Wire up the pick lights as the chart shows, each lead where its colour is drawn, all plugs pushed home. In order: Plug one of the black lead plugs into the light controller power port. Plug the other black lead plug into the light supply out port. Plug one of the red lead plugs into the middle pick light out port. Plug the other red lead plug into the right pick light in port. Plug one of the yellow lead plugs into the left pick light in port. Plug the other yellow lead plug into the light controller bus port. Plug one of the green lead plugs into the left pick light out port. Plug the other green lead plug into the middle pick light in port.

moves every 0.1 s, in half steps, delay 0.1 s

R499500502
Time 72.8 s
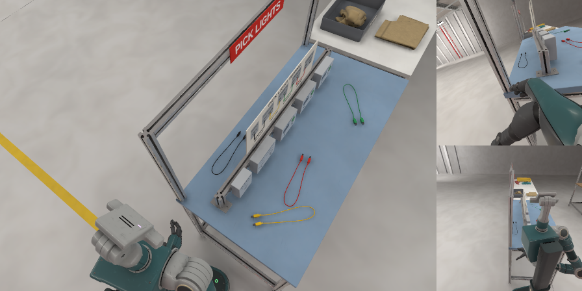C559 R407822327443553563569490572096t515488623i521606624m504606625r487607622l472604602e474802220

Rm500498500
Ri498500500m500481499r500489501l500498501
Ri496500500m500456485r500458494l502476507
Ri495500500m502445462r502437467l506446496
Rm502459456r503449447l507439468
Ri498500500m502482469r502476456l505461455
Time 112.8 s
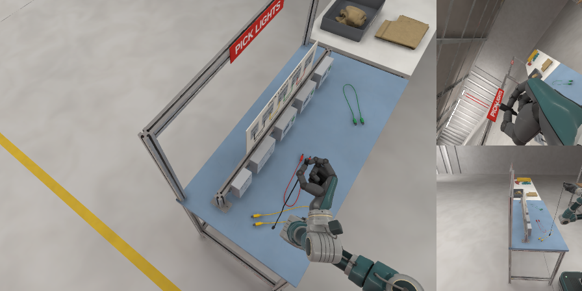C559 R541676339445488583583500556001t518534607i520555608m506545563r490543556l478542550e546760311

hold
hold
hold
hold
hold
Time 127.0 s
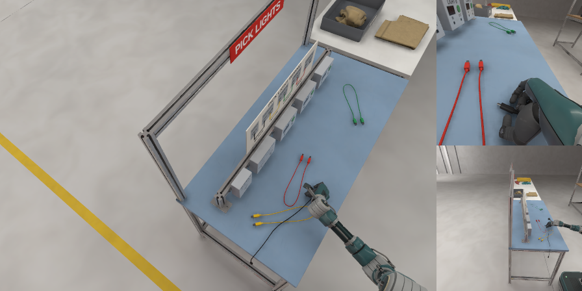C559 R585850385472586542583500555014t517527606i517567608m506544574r490540566l478539560e628816285

R501502498500510500500
hold
R501502496t501500500
Rt501503500i501497500
Rt501505500i501495500
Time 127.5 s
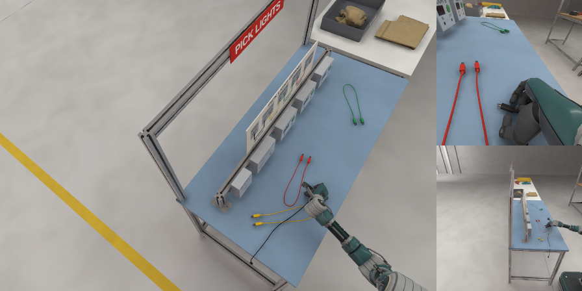C559 R585850385474586543586500551013t517527606i517567608m506544574r490540566l478539560e626816286

hold
R499502497500500500500i500495500
Rt499502500i500495500
hold
Rt499502500i500496500
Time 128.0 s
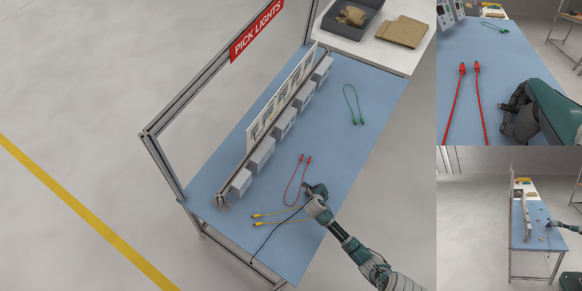C559 R585850385474586543586500551004t518532606i518559607m506544574r490540566l478539560e626816286

Rt500503500i501496500
Rt500502500i500501500
Rt500503498i501497498r500500499l500500499
Rt500507496i501492496m500500497r500500497l501500497
Rt501511494i502488493
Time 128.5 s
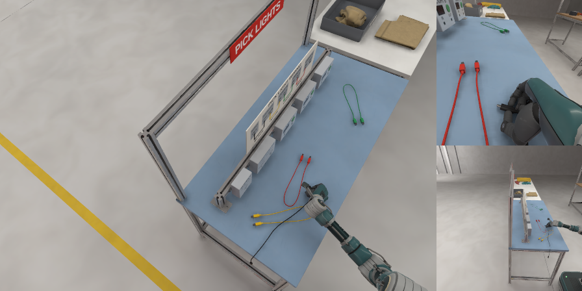C559 R585850385474587543586500551001t518534606i519558607m506544573r490540566l478539559e626816286

R501498496i502490494m500500497r500500497l501501497
R501490496t501512495i502489495m500500497r500500497l501501497
R501478498t501510496i502490496m500500497
R501456498t501506498i501494498m500500497r500500497l500500498
R499438497t500504498m500500497r500501497l500500498
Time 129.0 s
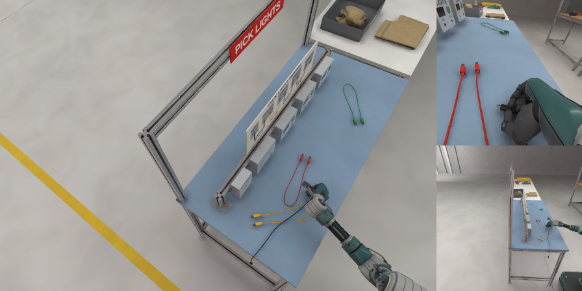C559 R585845385474587543586500551000t518535606i519556608m506544568r490540561l479540554e626816286

R490426503500496500500i500495497m500500497l500500498e501490528
R478422509500494500500m500500497r500501497l500501498e495488539
R456434517500488500500t501506497m500500497
R437454523500484500500t501505497m500501498r500501498
R420476529500480500500l500501499
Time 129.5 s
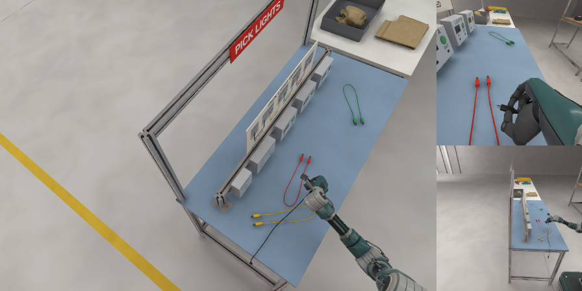C559 R576829389471587541582500558001t518534606i519556608m507544563r490541557l478541552e622813295

R410492534500480500500r500501499e451484544
R405502535500480500500i501494497r500501499e447482543
R403506534502482501500t500507497i501493496r499502499e443480537
R404512532502480501500t501508496i502492495e440480534
R406518533499480502500t501510495i502491494e441478530
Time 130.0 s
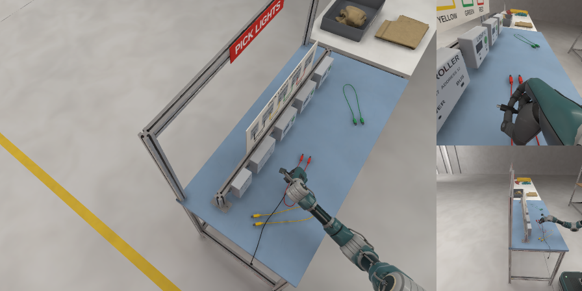C559 R551830399465587535570500572001t518534606i519556607m506545563r490543556l478542551e607809306

R416526530499480502500t501511495i502490494e445478525
R426530525502482501500t501512494i502489493e453478520
R448526516502486501500
R470516509501490503500t501513493i502488493
R487508502t501513494
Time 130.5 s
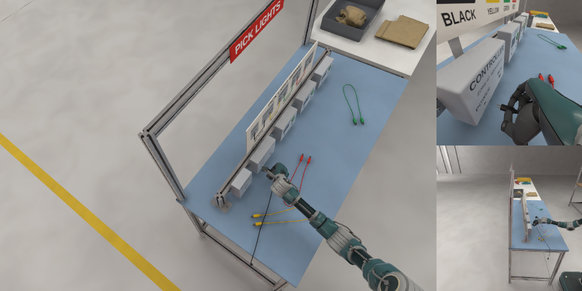C559 R533836405460587529559500581001t518535606i520556607m506545563r489543556l478542551e596804310

Rt501509496i501491495m500500499
Rt501506497i497494497
Rt502506497
hold
hold
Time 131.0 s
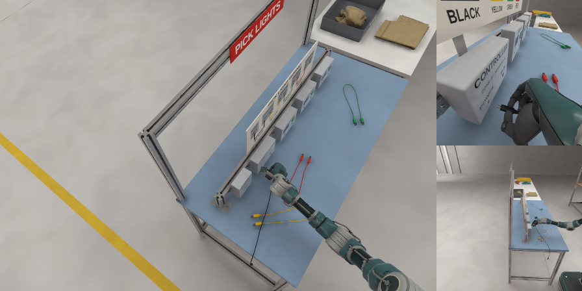C559 R533837405459586529558500581001t518534606i519556608m507545562r489543556l478542551e596804310

hold
R497498501499502497500
R494498504498506495500t501508496i501493496m500500501
R492498506498506495500t501509496i501492496
R490498505i502492496
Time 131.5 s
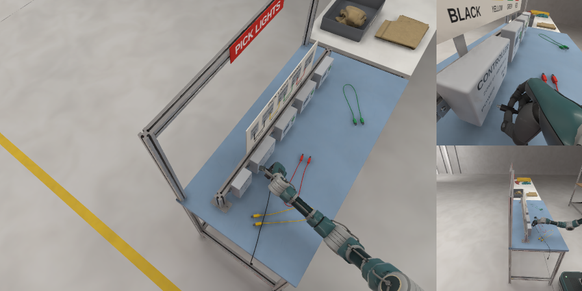C559 R532837406462588529560500580001t518534606i519556608m507545562r489543556l478542551e594803311

R490500505499502497500
R492498506
R492498504
R495498502
R495498502500502500500
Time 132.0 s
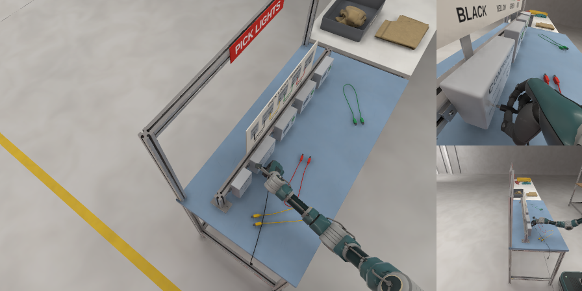C559 R529837408463588529561500579001t518534606i520556608m506545563r489543556l478542551e589800313

R493498502
R491496501500504500500
R489496502500506500500t503511495i501490494
Rt503512493i501488492
Rt504514492i501486491
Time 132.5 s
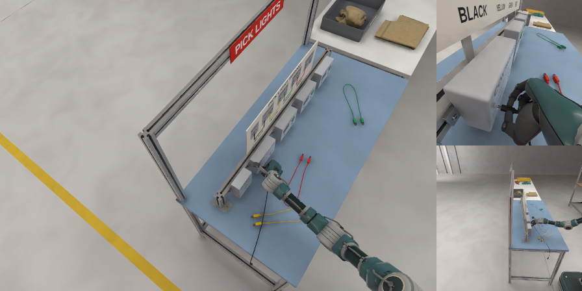C559 R528837409465589530565500576001t517535606i521556608m506545563r489543556l478542551e586798314

Rt504516491i501485490
Rt505518490i502483489
Rt505518489i503483488
hold
Rt505519489
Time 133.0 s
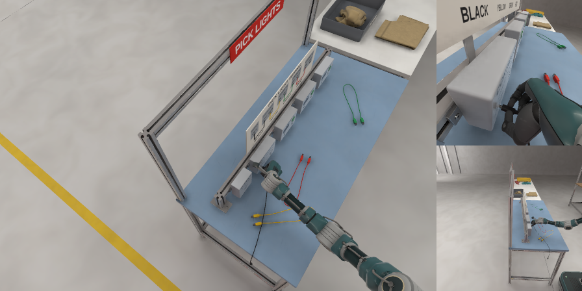C559 R528837409465589530564500577000t517535606i519556608m507545563r489543556l478542551e586798314

R497494501499498497500t505519488
R499494502498496495500i504482487
R499492502496494494500
R499492504494494494500
R496494505496498494500
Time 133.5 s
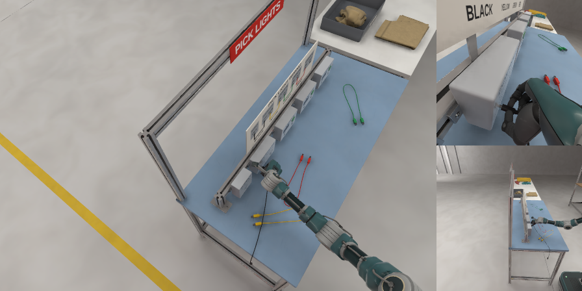C559 R528837409467591526562500579000t517535606i519556608m507545563r489543556l478542551e585797315

R492494504499502497500
R488494504500504500500
R485494506502506501500
R485494507502506501500
R482494509502504501500
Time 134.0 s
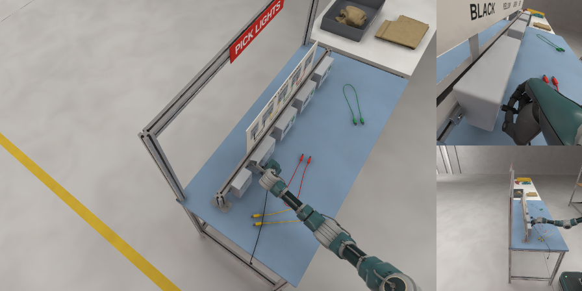C559 R527837410470592526564499577000t516535606i519556608m507545563r489543556l478542551e582795316

R485494506500504500500
R488494504t504519489
hold
hold
R496496501501496503500
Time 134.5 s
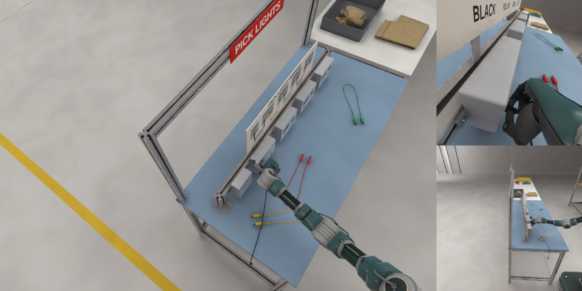C559 R527837410471592526566499575000t515535605i519556608m507545563r489543556l478542551e580793317

R501496498501494503500
R504496495500494500500
R506496494500496500500t504515492i503486491
R505496493t501505497i501495497
R505496493500498500500t499500500i500501500
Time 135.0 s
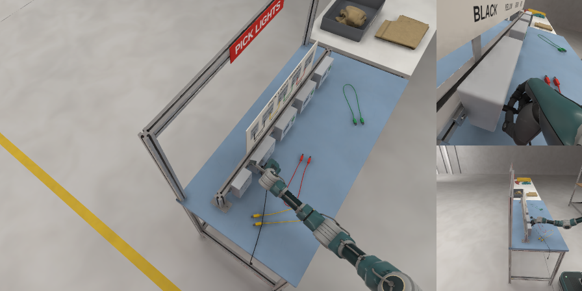C559 R527837410469592525563500578000t516535606i519556608m507545563r489543556l478542551e583795316

Rt499498500i500501500
Rt499497500i500501500
R501498496t499497501i500502500
Rt500494500i499507499m500499502r500499501l500499501
Rt501491501i499512499m500499505
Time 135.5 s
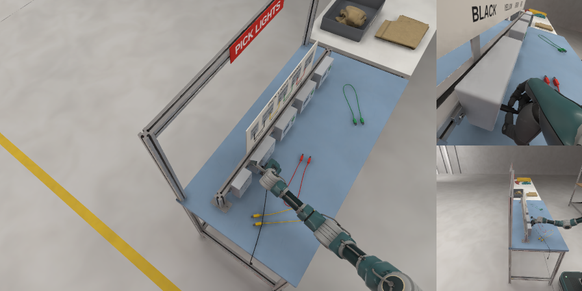C559 R527837410469592525562500578006t515531606i518560608m507545563r490543556l478541551e583796316

Rt502494500i499509499m500498507r500498506l501498505
Ri499504500m500499507r500499504l501499504
R504494495m500500506r500499507
R512480489l501499503
R522464478r500499504
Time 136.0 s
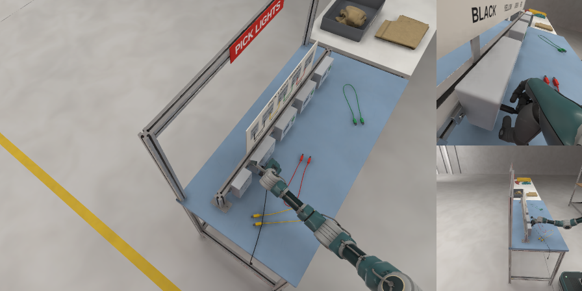C559 R528836409469592525562500578016t517525606i517569608m507543573r490541563l478540555e584796316

R528450455501498498500m500500501r500500502l501499503
R528444431502496494500l500500502
R519448414501492492500r500500501e543532479
R508460403499490489500e536528476
R495476399501486484500e522524474
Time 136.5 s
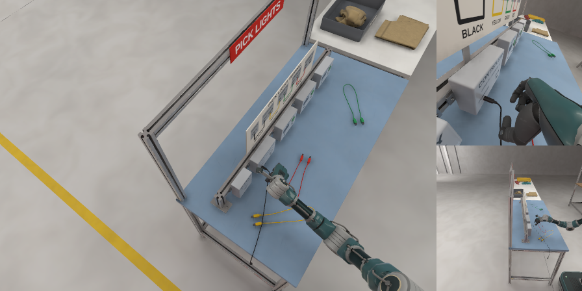C559 R534823394472593525559496581016t517525606i517569608m506543574r490541566l479539559e594803311

R481488396503482478500e510520472
R468498396502478475500e502516477
R461504398503476473500
R457508398503474472500
R456510400503474472500
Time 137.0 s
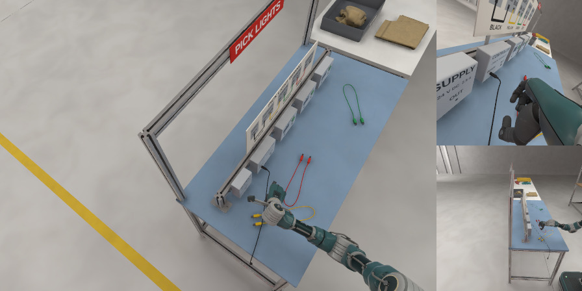C559 R527822364489596524539482590016t517525606i517569608m506543574r490540566l479539559e596809303

R458510401503476473500
R459508399503476473500e476502483
R459508399503474472500e468506470
R458510401503474472500e463512455
R457510398501476473500
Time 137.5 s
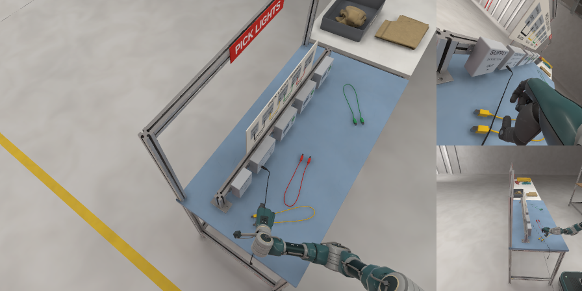C559 R516825338508596527511472595016t517525606i517569608m506543574r490540566l479539559e588812294

R459508399503476473500
R460510402503476473500
R461512400503476472500
R461510400503476472500
R460512402503474473500
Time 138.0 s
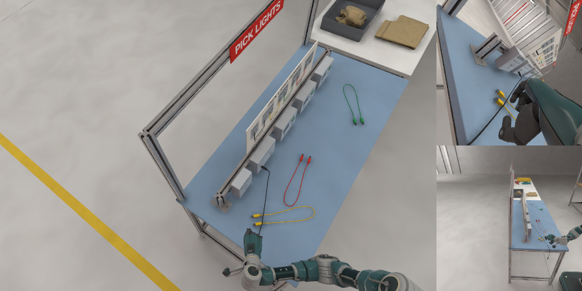C559 R506827312526590534482470594016t517525606i517569608m506543574r490540566l479539559e577812284

R466516410503474473500
R469520419503476473500
R474528434503476473500
R480536449503474473500e478490490
R487546464503474472500e481488512
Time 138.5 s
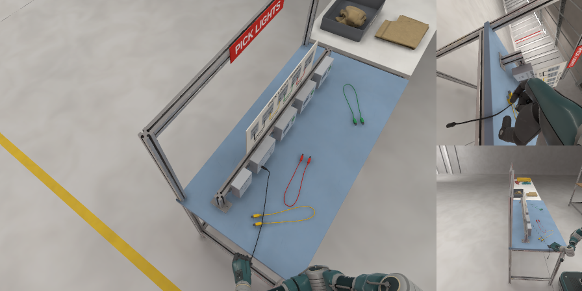C559 R498834293538581544453475585016t517525606i517569608m506543574r490540566l479539559e570810277

R493550478503476473500e484486522
R499556489501476473500e493492514
R501560496503476473500
R503564499503474473500
R503562499503476473500
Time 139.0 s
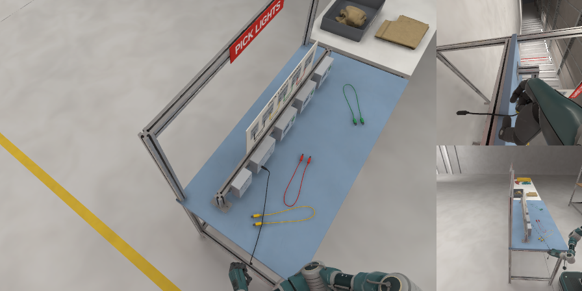C559 R498849290546568557430488571016t517525606i517569608m506543574r490540566l479539559e568809279

R504554501502478477500
R502544501500482481500
R502534501501486485500e497498503
R501522498501490490500e494494506
R503510499e495496507
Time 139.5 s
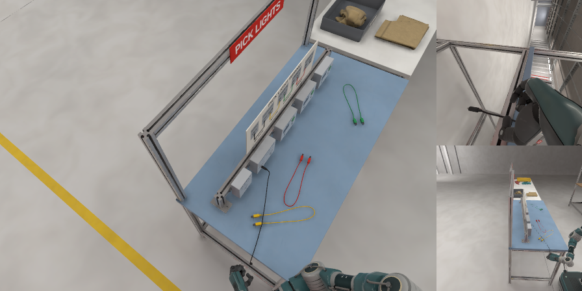C559 R498860291548559565419500559016t517525606i517569608m506543574r490540566l479539559e568809279

hold
R501500498
hold
hold
R504512501503498499500t500501500
R507528505504496495500t500503499i500497499r500500499e496496501
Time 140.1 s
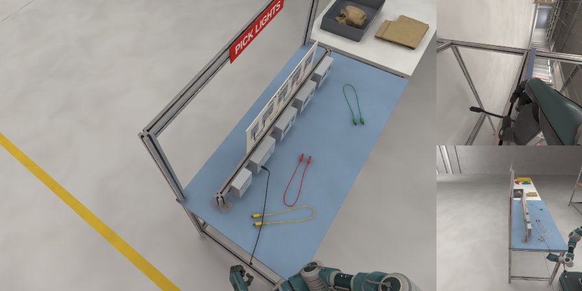C559 R498861291547558566419500558016t517525606i517569608m506543574r490540566l479539559e568809279

R512546508507494492500t500502500i500498500r501500500e488492504
R511558510510492491500t501503499i501497499m500500499r500500499e481488500
R513564511510490491500t501500500i500500501m500500501r500500501e478488490
R514564513508490490500i500501500e482492479
R517560519507492492500t500499501m500500501e491500471
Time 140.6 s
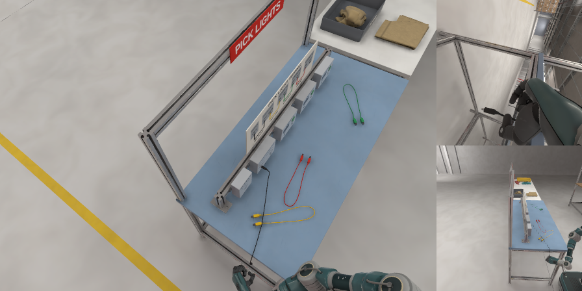C559 R501875294547550573415503553012t518528606i518566608m507543574r490540566l479539559e564807278

R520554522507492492500e497506472
R521532526
R518510527503498499500
R514498522
R509496511
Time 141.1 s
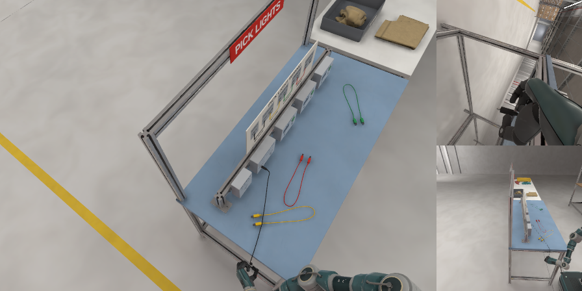C559 R506884301546544577413505549013t518527607i517567607m506543575r490540567l479539559e565808277

R506496506
R504498506
hold
hold
hold
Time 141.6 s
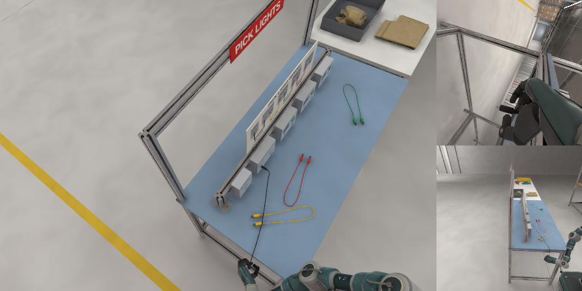C559 R507883303546544577413505549013t518527607i517567607m506543575r490540567l479539559e566808279

hold
R504500499
R506500500t500503499i500498500
Rt500505500i500495501
Ri500495500
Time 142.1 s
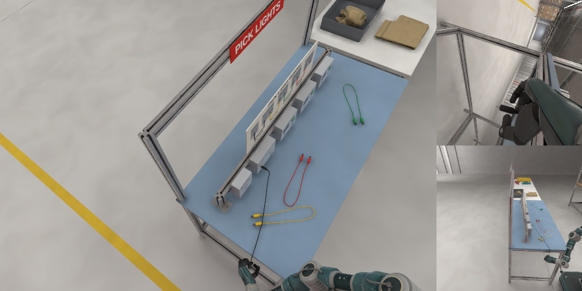C559 R507884303546544577413505549011t518528606i517566608m507543575r490540567l479539559e567808279

Ri501495500
Ri501495500
Rt500501500i501495500
Rt500502500i500495500
Rt500503500i500495500
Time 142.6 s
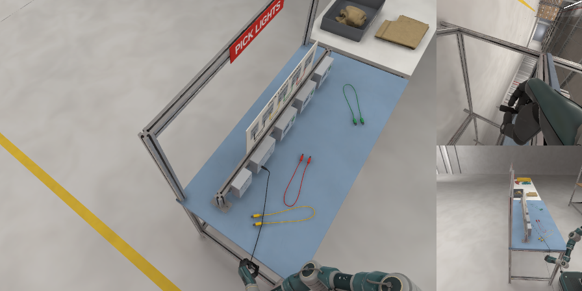C559 R507884303546544577413505549003t518533607i519558608m507543575r490540567l479539559e567808279

Rt500504500i500495500
Rt500501498i500498498m500500499r500500499
Rt501504496i501495496m500500497r500500497l500501498
Rt501508495i502492494l501500497
R501496496t501509496i502491495m500500497r500500497l501501497
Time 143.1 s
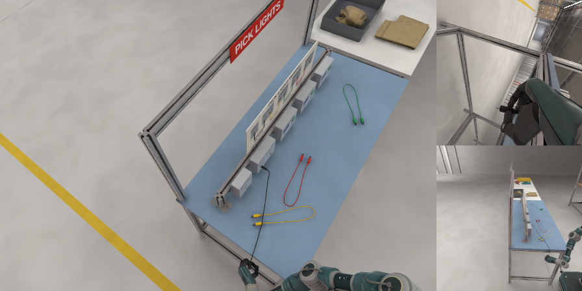C559 R507884303546544577413505549001t518534606i519556608m507543573r490540565l478539558e567808279

R495482490499502502500t500505497i501494496m500500497r500500497l501501498
R488462481498504506500t500503499i500496498m500500497r500500497l501501498
R482436473498508512500m500500497r500500497l500500498
R481418470497512520500m500500497r500500497l500500498
R488416479495516526500t500503498m500500497l500500498e501490534
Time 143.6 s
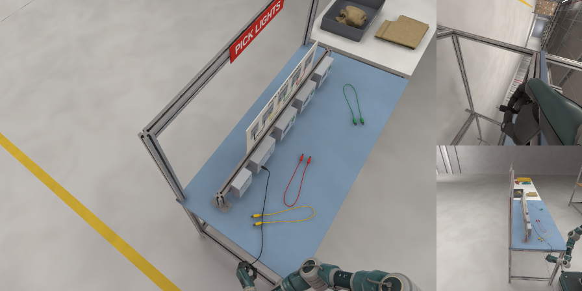C559 R504871298546550574416498554001t518534606i519556608m507543568r490540560l479540554e567807284

R501422492495520528500t500504498i501495497m500500497r500501497l500501498e507490536
R507428498496522530500t500505497i501494496m500500497l500501498e510494531
R507428498496522530500t500506497i501493496
R507428498496522530500t500507496i502492495m500501498r500501499l500501499
R505430498495522532500t500508495i502491494e514502509
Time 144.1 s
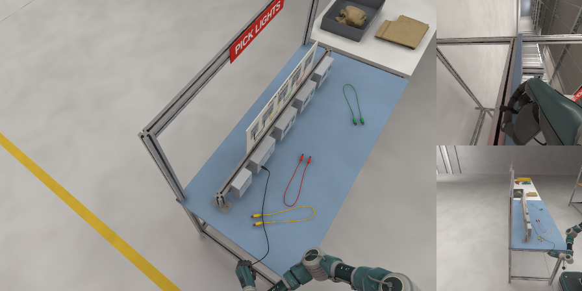C559 R505852297542566562430480569001t518534606i519556608m507544564r490541557l478541551e571806292

R505432498494520530500m500501499r499501499e530524481
R506432496494520530500t501510495i502489494r499501499e537538456
R510432497496522530500e533536448
R509436503496522530500e525526452
R513446513496520530500e522518467
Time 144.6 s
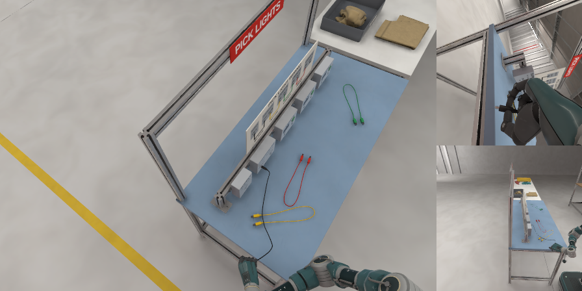C559 R506834297532581550454468583001t518534606i523556609m507545563r490543556l478542551e579813283

R517456523496520530500e520514484
R522466535496520530500t500509496i497491494e523510500
R527476545496522530500t501510495i498490494
R532488555496522530500t501508496i499491495
R533496562496520530500t501505498i501494497r500501499
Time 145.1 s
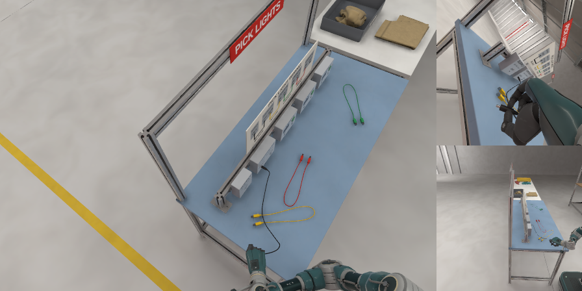C559 R511827308516590540481463591001t518534607i519556608m507545563r490543556l478542551e586816283

R534500567496520530500i500495497
R534500567495520532500
R535500565493520532500e545502518
R536500567494522530500e542502514
R534500567496522530500e535508491
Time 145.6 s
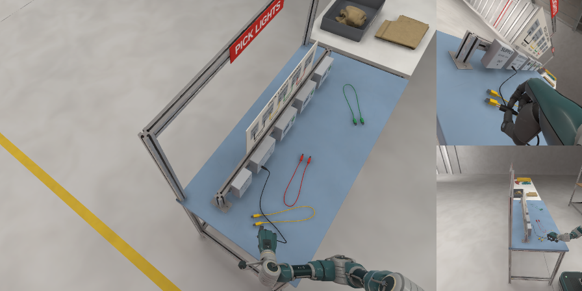C559 R520827326496594533509467594001t518534607i518556609m507545563r490543556l478542551e598817287

R535502565496520530500e532510479
R537502566496520530500
R536502567495520532500t501506497i502493496
R526504571495522532500t500505498i501494497
R517506574494522530500i501495497
